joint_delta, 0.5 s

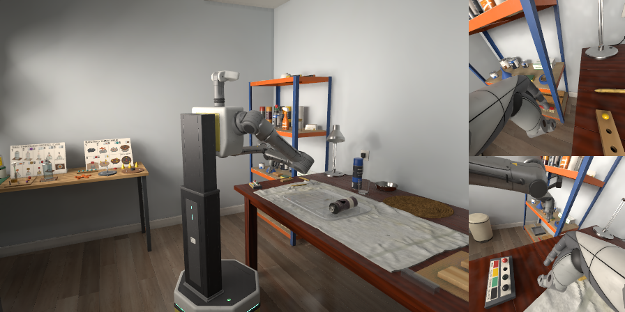R joints 39 34 -66 114 23 -60 72, 553 23 132, -11 32 -94, 94 34 0, 12, tips 15 31 135, 16 71 136, 7 47 80, -11 43 71. L joints 42 23 -36 68 20 -56 63, 814 185 104, 10 -31 -95, -95 -31 0, 13, tips 15 -30 134, 16 -71 135, 7 -47 80, -11 -44 71. Torso joints 792. Base. Camera -1097 -1345 660, 67 72 -19, 73 -69 -2

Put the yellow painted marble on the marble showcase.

R506648530535594554432501i500500500m500500499r500500500 L527427482435419480573500t500500500i500500500m500500500r500500500 T499 B500500500
